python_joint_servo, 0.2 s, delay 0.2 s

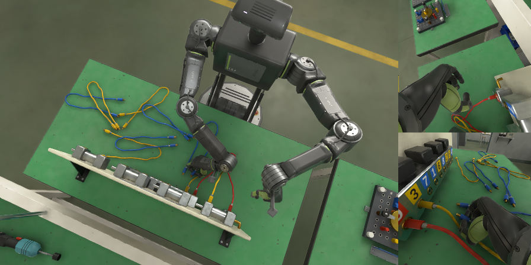R joints 77 -8 -100 56 -129 108 -3, 569 -29 848, 49 -9 -87, -20 -98 -1, 0, tips 20 39 104, 18 61 106, 6 44 64, -10 40 57, -21 41 52. L joints 114 39 -102 82 -90 97 -35, 573 250 1085, 31 -38 -87, 12 -89 43, 15, tips 17 -26 107, 17 -68 108, 7 -44 74, -10 -40 66, -21 -39 59. Torso joints 400. Base. Camera 653 32 2110, -22 -9 -97, -39 92 0
right.servo_j([1.348, -0.134, -1.753, 0.975, -2.253, 1.876, -0.058])
right.gripper.move(0.000)
right.move_thumb(0.020, 0.039, 0.104)
right.move_index(0.018, 0.061, 0.106)
right.move_middle(0.006, 0.044, 0.064)
right.move_ring(-0.010, 0.040, 0.057)
right.move_little(-0.021, 0.041, 0.052)
left.servo_j([1.990, 0.684, -1.775, 1.429, -1.563, 1.698, -0.611])
left.gripper.move(0.015)
left.move_thumb(0.017, -0.026, 0.107)
left.move_index(0.017, -0.068, 0.108)
left.move_middle(0.007, -0.044, 0.074)
left.move_ring(-0.010, -0.040, 0.066)
left.move_little(-0.021, -0.039, 0.059)
torso.move(0.400)
base.move(0.000, 0.000, 0.000)

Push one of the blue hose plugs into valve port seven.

right.servo_j([1.415, 0.044, -1.668, 1.301, -2.185, 1.860, 0.036])
right.move_thumb(0.021, 0.059, 0.091)
right.move_index(0.022, 0.041, 0.093)
right.move_middle(0.006, 0.045, 0.063)
right.move_ring(-0.010, 0.041, 0.056)
right.move_little(-0.021, 0.041, 0.051)
left.servo_j([1.992, 0.683, -1.774, 1.432, -1.563, 1.700, -0.608])
left.move_middle(0.007, -0.044, 0.073)
left.move_little(-0.021, -0.039, 0.060)
